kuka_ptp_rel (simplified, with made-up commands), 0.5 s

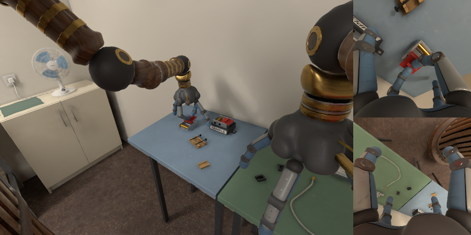R joints 92 54 -117 125 46 -92 -49, 444 -346 199, 0 0 -100, 0 100 0, 195, tips 0 -110 179, 109 0 179, 0 109 179, -109 0 179. L joints -49 37 85 75 -33 -79 -22, 680 213 43, 7 -5 -100, -99 -11 -6, 3, tips 0 11 162, 116 0 177, 0 -12 162, -116 0 177. Torso joints 619. Camera 136 -396 529, 52 69 -50, 76 -64 -10

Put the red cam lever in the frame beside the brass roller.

L: PTP_REL {A1 -0.29, A2 -0.42, A3 -1.02, A4 -1.29, A5 -2.17, A6 1.55, A7 2.15}
L: GRIP(0.3)
